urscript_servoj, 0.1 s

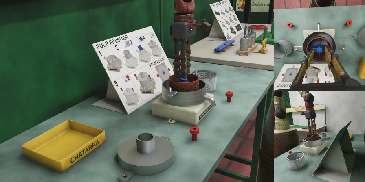R joints 27 4 32 103 0 41 -10, 464 -219 168, 0 -1 -100, 29 96 -1, 43. Torso joints 268. Base. Camera 311 825 510, 29 -88 -37, -96 -29 -5
servoj([0.4668, 0.0611, 0.5560, 1.8020, -0.0080, 0.7170, -0.1711])
rq_move(171)
set_torso([0.268])
set_base([0.000, 0.000, 0.0000])

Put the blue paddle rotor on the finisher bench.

servoj([0.4657, 0.0808, 0.5729, 1.7994, -0.0082, 0.6843, -0.1695])
set_base([0.000, 0.000, 0.0001])
